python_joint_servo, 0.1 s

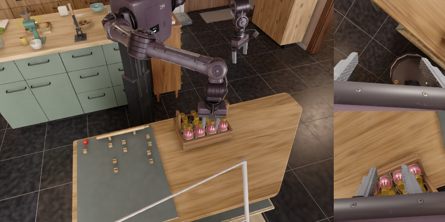R joints 102 23 -119 57 -75 22 -2, 626 -241 282, 0 -1 -100, -82 -57 0, 42. L joints 116 65 -123 112 -70 0 -47, 474 314 282, 17 -1 -99, -3 -100 0, 110. Torso joints 891. Base. Camera 947 -859 1070, -48 52 -71, 77 64 -5
right.servo_j([1.784, 0.410, -2.084, 0.988, -1.314, 0.390, -0.028])
right.gripper.move(0.042)
left.servo_j([2.025, 1.135, -2.152, 1.952, -1.222, -0.007, -0.823])
left.gripper.move(0.110)
torso.move(0.891)
base.move(0.000, 0.000, 0.000)

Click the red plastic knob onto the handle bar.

right.servo_j([1.785, 0.414, -2.084, 0.991, -1.313, 0.389, -0.029])
left.servo_j([2.026, 1.133, -2.151, 1.956, -1.223, -0.008, -0.818])
base.move(-0.001, -0.003, -0.008)
